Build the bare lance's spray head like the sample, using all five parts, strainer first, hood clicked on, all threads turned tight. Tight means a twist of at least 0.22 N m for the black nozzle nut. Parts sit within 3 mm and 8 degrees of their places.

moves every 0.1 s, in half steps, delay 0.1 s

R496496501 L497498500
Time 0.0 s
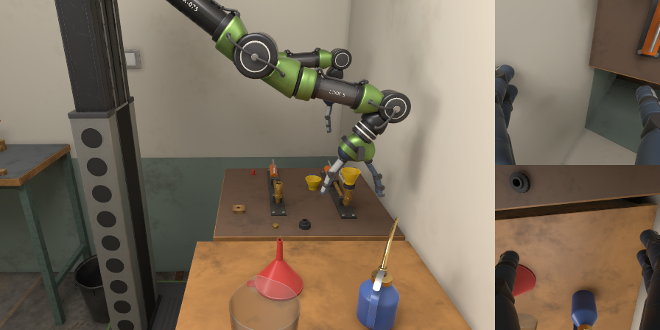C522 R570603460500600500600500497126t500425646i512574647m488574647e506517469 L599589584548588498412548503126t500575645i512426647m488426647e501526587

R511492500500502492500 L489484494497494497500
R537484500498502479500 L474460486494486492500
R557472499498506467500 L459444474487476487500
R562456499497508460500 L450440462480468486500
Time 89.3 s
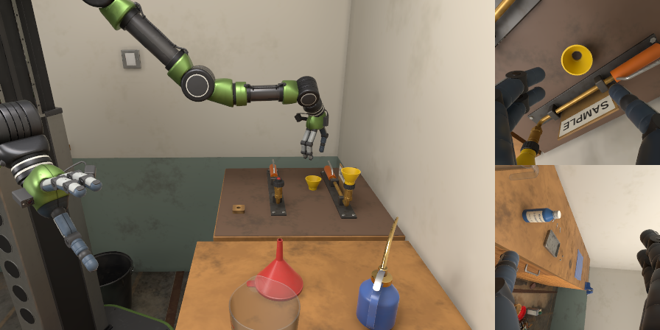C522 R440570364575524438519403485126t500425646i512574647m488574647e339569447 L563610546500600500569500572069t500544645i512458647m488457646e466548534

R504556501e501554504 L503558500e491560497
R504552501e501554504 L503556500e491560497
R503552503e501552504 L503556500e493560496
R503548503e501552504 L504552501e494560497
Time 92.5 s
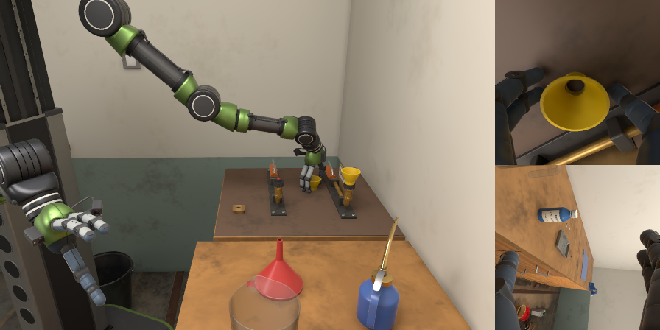C522 R440585364575524438519403485126t500425646i512574647m488574647e340585447 L563640546500600500569500572065t500541645i512459646m488459646e470560534

L504506501501500501500t500495500i500505500m500505500
Lt500495500i500505500m500505500
Lt500495500i500505500m500505500
L504506501500500500500t500495500i500505500m500505500
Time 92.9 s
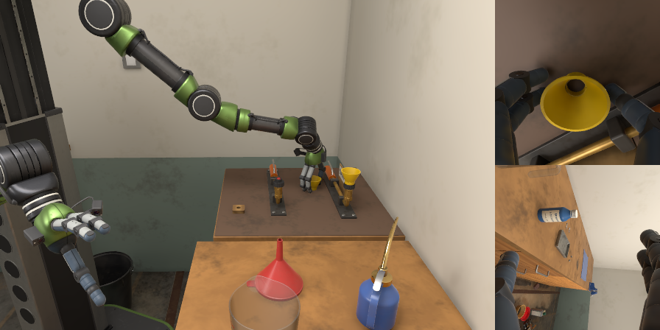C522 R440585364575524438519403485126t500425646i512574647m488574647e340585447 L563640546500600500569500572054t500535645i512463646m488464646e470560534

Lt500495500i500505500m500505500
Lt500495500i500505500m500505500
Lt500495500i500505500m500505500
Lt500495500i500505500m500505500
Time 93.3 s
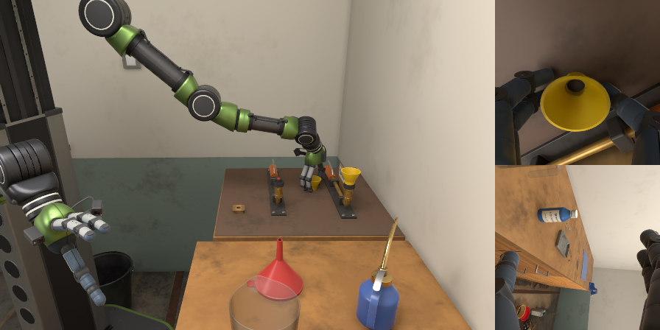C522 R440585364575524438519403485126t500425646i512574647m488574647e340585447 L563640546500600500569500572044t500530645i512468646m488470646e470560534

Lt500495500i500505500m500505500
Lt500495500i500505500m500505500
Lt500495500i500505500m500505500
Lt500496500i500505500m500504500
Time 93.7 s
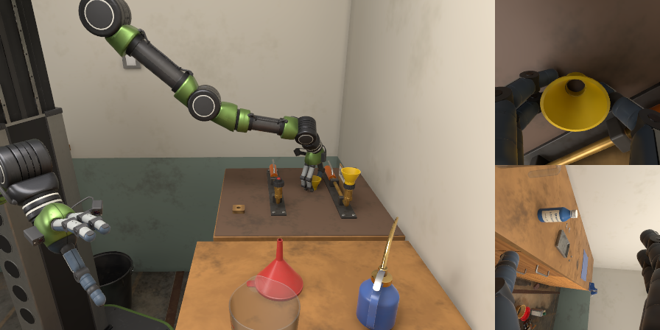C522 R440585364575524438519403485126t500425646i512574647m488574647e340585447 L563640546500600500569500572032t500524645i512473646m488476646e470560534

Lt500496500i500505500m500504500
Lt500496500i500505500m500504500
Lt500496500i500505500m500504500
Lt500501500i500505500m500499500
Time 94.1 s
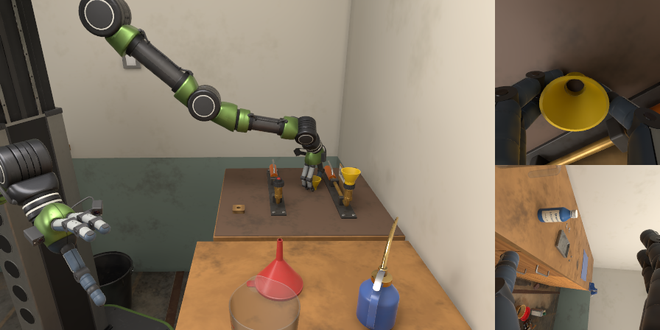C522 R440585364575524438519403485126t500425646i512574647m488574647e340585447 L563640546500600500569500572026t500521646i512478647m488478647e470560534

Lt500501500i500505500m500499500
Lt500496499i500502499m500503499
Lt500490497i500504498m500507498
Lt500487496i500506498m500509498
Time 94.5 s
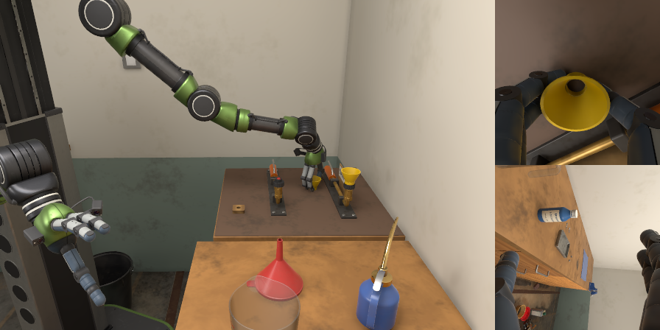C522 R440585364575524438519403485126t500425646i512574647m488574647e340585447 L563640546500600500569500572023t500520645i512479646m488479646e470560534

L504502501t500489496i500507498
L504492501t500491497i500508498
L501476496m500509497
L494456486
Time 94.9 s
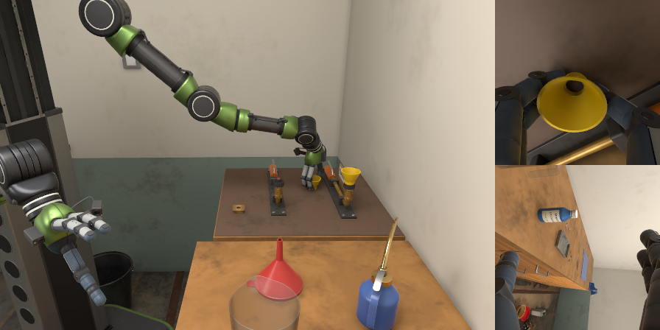C522 R440585364575524438519403485126t500425646i512574647m488574647e340585447 L563637546500600500569500572022t500519645i512479646m488479646e469561534

L480438469
L463426450500502500500
L448420433
L441420423499504501500
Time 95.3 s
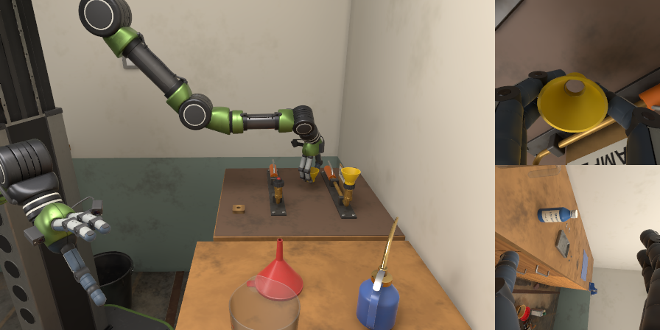C522 R440585364575524438519403485126t500425646i512574647m488574647e340585447 L557626539501600500570499572022t500519645i512479646m488479646e460569531

L437422416
L435424415500504503500
L432428412500504503500
L431430410
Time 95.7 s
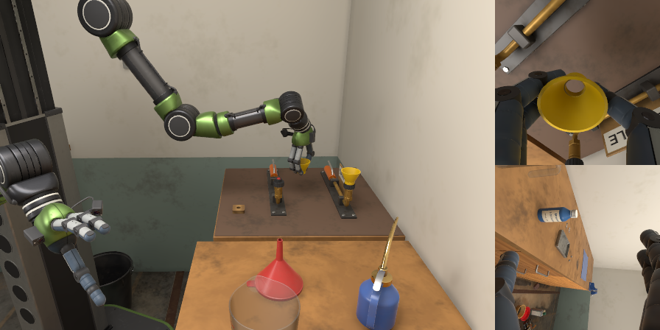C522 R440585364575524438519403485126t500425646i512574647m488574647e340585447 L545612525501600500571499570022t500519645i512479646m488479646e450575526

L430440409
L430450409499502501500
L437476419
L453508437500504503500
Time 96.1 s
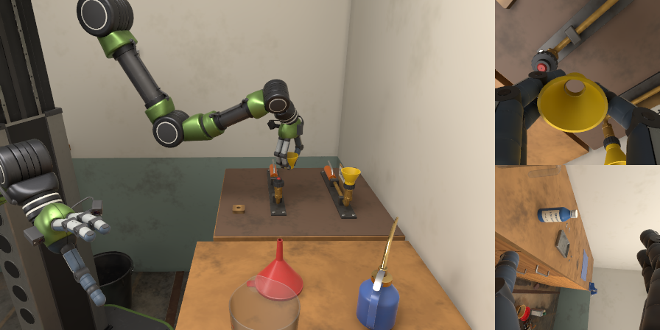C522 R440585364575524438519403485126t500425646i512574647m488574647e340585447 L531603509501600500572499569022t500519645i512479646m488479646e443578521

L471528461500502503500
L488528480
hold
hold
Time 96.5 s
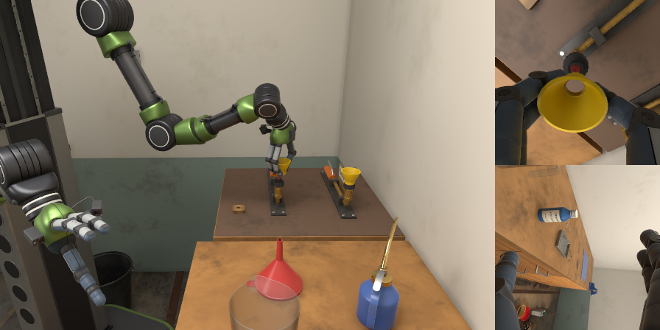C522 R440585364575524438519403485126t500425646i512574647m488574647e340585447 L528606505500600500573500568022t500519645i512479646m488479646e440579520

hold
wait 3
L501500501
hold
hold
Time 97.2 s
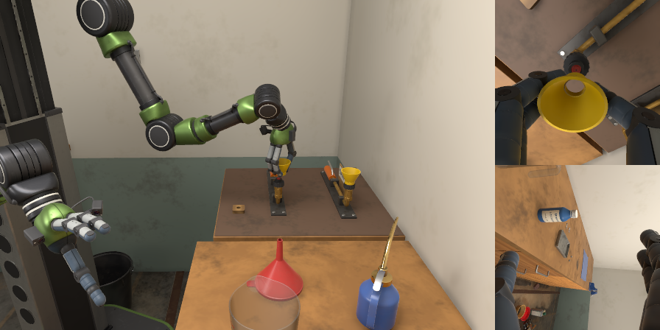C522 R440585364575524438519403485126t500425646i512574647m488574647e340585447 L528606505500600500573500568022t500519645i512479646m488479646e440579520

hold
L497514509497500503500
L493526516493500504500
L493534516493500504500
L496536510
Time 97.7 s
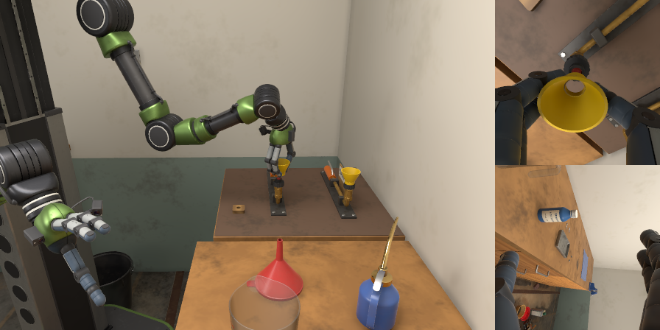C522 R440585364575524438519403485126t500425646i512574647m488574647e340585447 L527609507498600497573503568022t500519645i512479646m488479646e439580522

L499532504
L501526501
L504518501
hold
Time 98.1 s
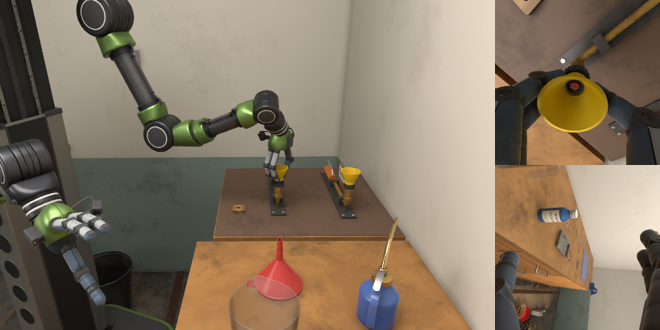C522 R440585364575524438519403485126t500425646i512574647m488574647e340585447 L527613507498600497573504568022t500519645i512479646m488479646e437581522

hold
hold
L500504500503500497500t500496499i500504499m500505499
L499502499507500496500t500501500i500500501m500500501
Lt500501500i500498500m500498500
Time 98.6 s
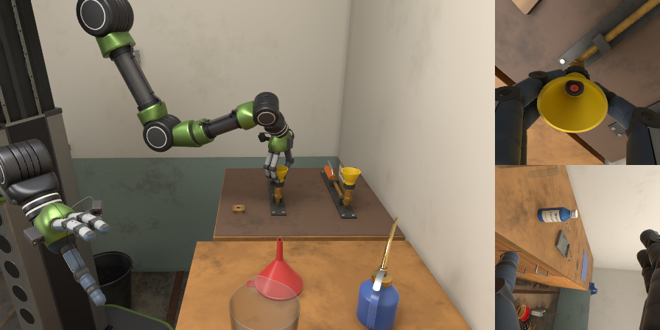C522 R440585364575524438519403485126t500425646i512574647m488574647e340585447 L527613507499600498573503568023t500519645i512479646m488479646e437581522

L501502499t500502500i500497500m500497500
Lt500503500i500496500m500496500
L503506500t500509500i500492500m500492500
L503512500t500518500i500485500m500485500
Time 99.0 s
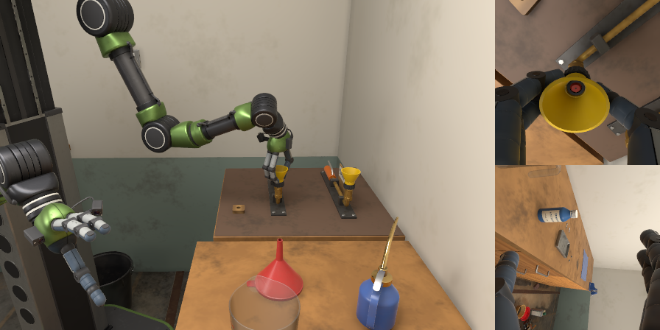C522 R440585364575524438519403485126t500425646i512574647m488574647e340585447 L526613507500600500573500568030t500523645i512476647m488476647e436581522

L503522500t500522500i500480500m500480500
L501530501
L501538501
L503542503t500503500
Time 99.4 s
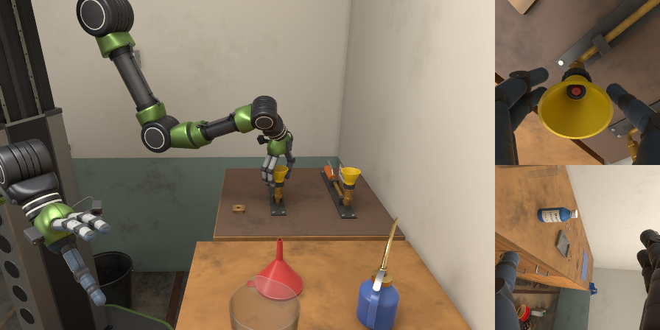C522 R440585364575524438519403485126t500425646i512574647m488574647e340585447 L526616507500600500573500568070t500544645i512457647m488457647e435581522

L504542501
L504542501
L503540500
L501538501
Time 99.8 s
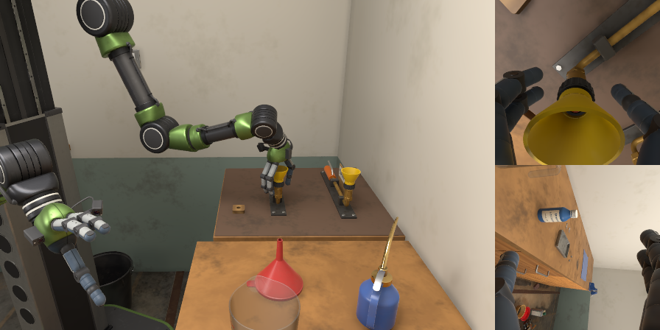C522 R440585364575524438519403485126t500425646i512574647m488574647e340585447 L526624507500600500573500569074t500546645i512455647m488455647e434582523

L501534501
L501532501
L501534501
L501534501
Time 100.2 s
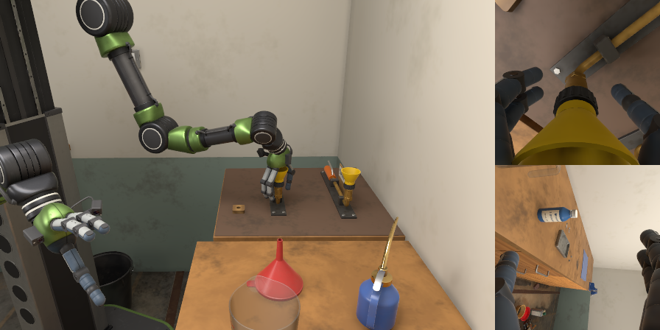C522 R440585364575524438518403485126t500425646i512574647m488574647e340585447 L527626507501600500573500568074t500546645i512455647m488455647e434582523

L501528501
R507502501 L500506503
L500476503
L500444503t500500501
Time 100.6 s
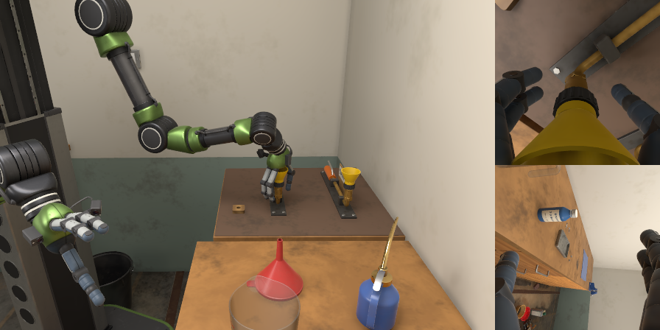C522 R440585364575524438518403485126t500425646i512574647m488574647e340585446 L526626507500600500573500568074t500546645i512455647m488455647e434582523

L501414501
L501414501
L501432501
L501462501t500500499
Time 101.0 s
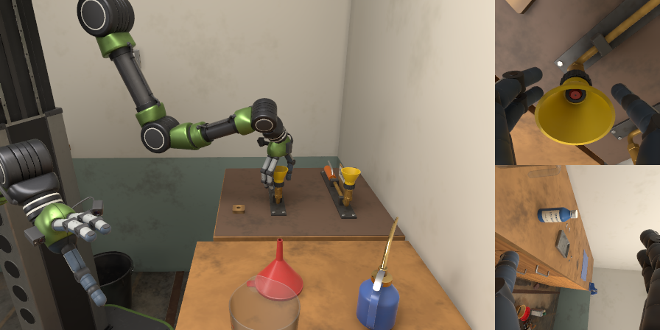C522 R440585364575524438518403485126t500425646i512574647m488574647e340585447 L526612507500600500573500568074t500546646i512455647m488455647e436581522

hold
L504498501
hold
hold
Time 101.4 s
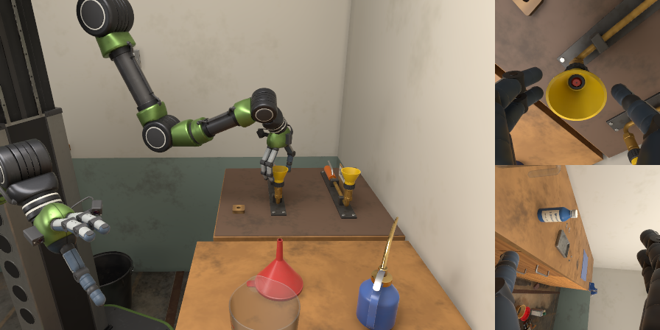C522 R440585363575524438519403485126t500425646i512574647m488574647e340585447 L526609507500600500573500568074t500546645i512455647m488455647e437581522

hold
Lt500494500i500505500m500505500
hold
Li500505500m500505500
Lt500495500i500505500m500505500
Lt500495500i500505500m500505500
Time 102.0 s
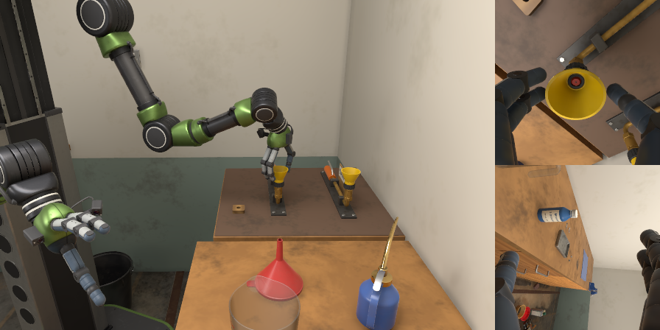C522 R440585363575524438519403485126t500425646i512574647m488574647e340585447 L526609507500600500573500568061t500539645i512461647m488461647e437581522

Lt500495500i500505500m500505500
Lt500495500i500505500m500505500
Lt500495500i500505500m500505500
Lt500495500i500505500m500505500
Lt500495500i500505500m500505500
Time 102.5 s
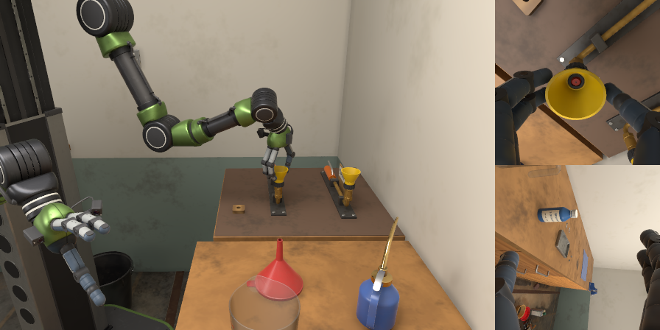C522 R440585364575524438519403485126t500425646i512574647m488574647e340585447 L526609507500600500573500568048t500532645i512467647m488467647e437581522

Lt500495500i500505500m500505500
Lt500495500i500505500m500505500
Lt500495500i500505500m500505500
Lt500501500i500505500m500505500
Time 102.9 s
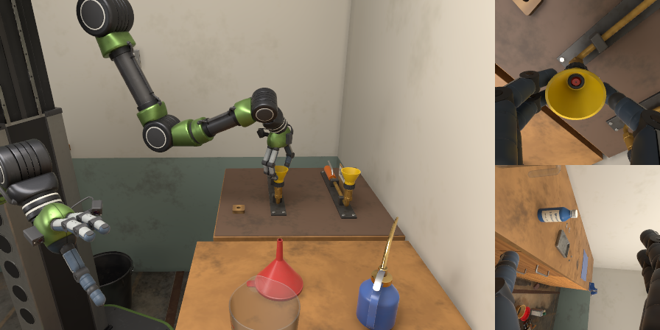C522 R440585363575524438519403485126t500425646i512574647m488574647e340585447 L526609507500600500573500568039t500529646i512473647m488473647e437581522

Lt500499500i500501500m500501500
Lt500495499i500503499m500503499
hold
L503500500t500494499i500503499m500504499
Li500504499
L503498500
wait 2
Lt500498500i500502500m500502500
Lt500500499i500501500m500501500
L501502501t500501500i500499500m500499500
Lt500503500i500497500m500497500
Lt500504500i500496500m500496500
L503502500t500508500i500492500m500492500
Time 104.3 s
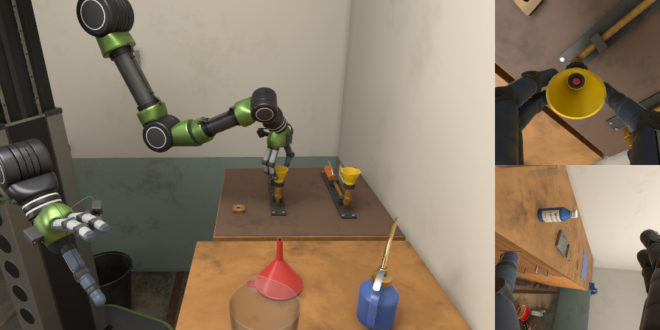C522 R440585363575524438519403485126t500425646i512574647m488574647e340585447 L526609507500600500573500568043t500531646i512471647m488470647e437581522

L504500501t500515500i500485500m500485500
L504496501t500516500i500483500m500484500
L503494503m500488499
L501492501
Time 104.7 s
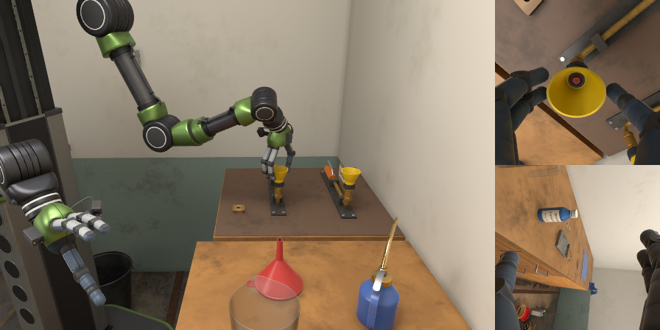C522 R440585364575524438519403485126t500425646i512574647m488574647e340585447 L527608507500600500573500568072t500545646i512456647m488456647e438580521

L501490501i500498499
L503486500m500499500
L503480500
L504470501
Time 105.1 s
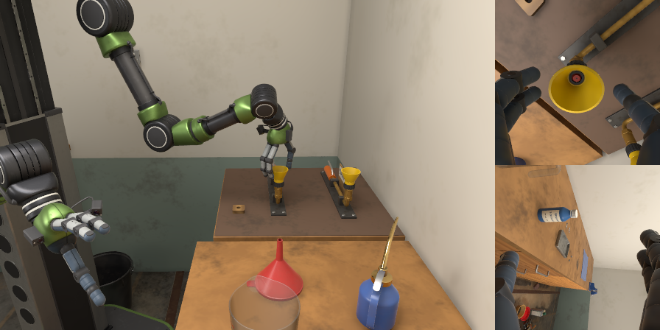C522 R440585364575524438519403485126t500425646i512574647m488574647e340585447 L526605507500600500573500568079t500549646i512452646m488452647e438580521

L504454501
L501440501
L494430503
L487428504
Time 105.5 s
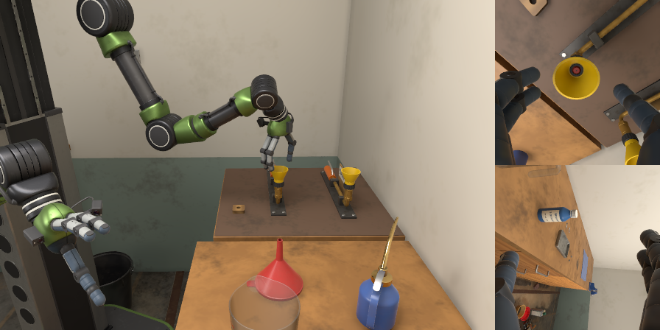C522 R440585363575524438519403485126t500425646i512574647m488574647e340585447 L526596507500600500573500568079t500549646i512452646m488452647e441579520

L477438506
L475452506
L482472504
L492488503
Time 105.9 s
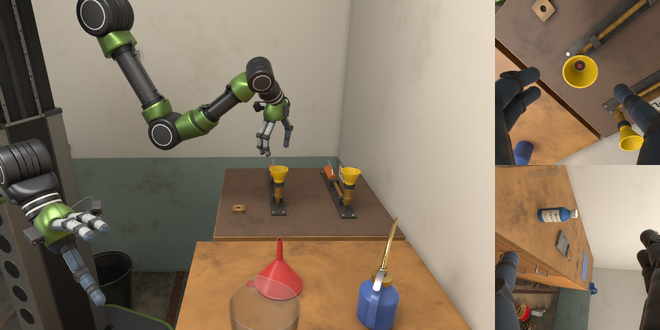C522 R440585363575524438519403485126t500425646i512574647m488574647e340585447 L522587508500600500573500568079t500549646i512452646m488452647e442578520

L499498501
hold
hold
hold
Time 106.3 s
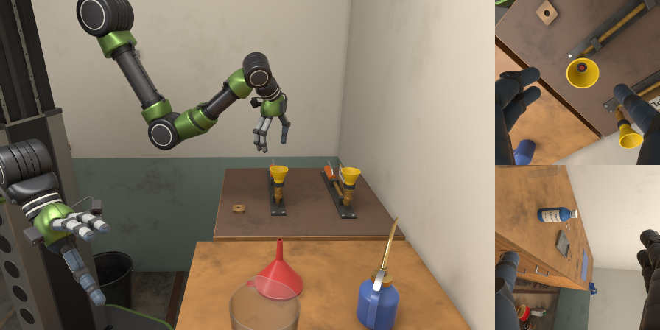C522 R440585364575524438519403485126t500425646i512574647m488574647e340585447 L521585508500600500573500568079t500549646i512452646m488452647e442578520

hold
hold
hold
hold
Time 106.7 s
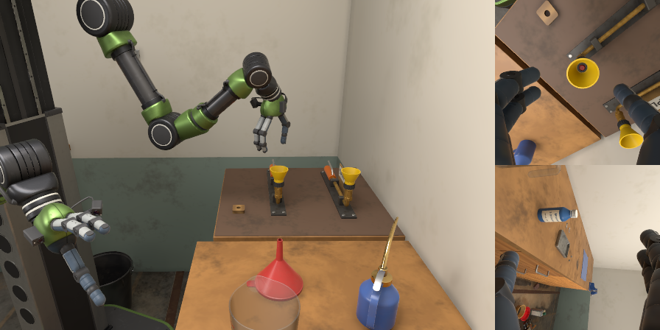C522 R440585364575524438519403485126t500425646i512574647m488574647e340585447 L521586508500600500573500568079t500549646i512452646m488452647e442578520

hold
hold
hold
hold
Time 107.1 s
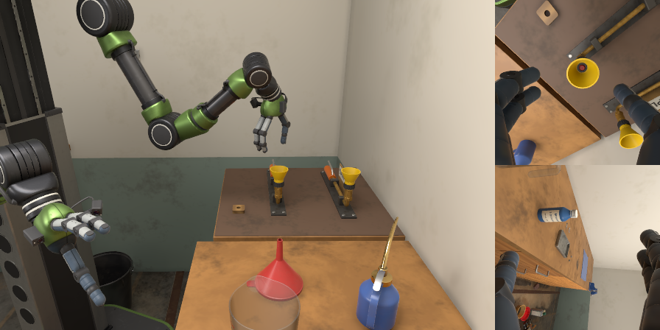C522 R440585364575524438519403485126t500425646i512574647m488574647e340585447 L521586508500600500573500568079t500549646i512452646m488452647e442578520

done
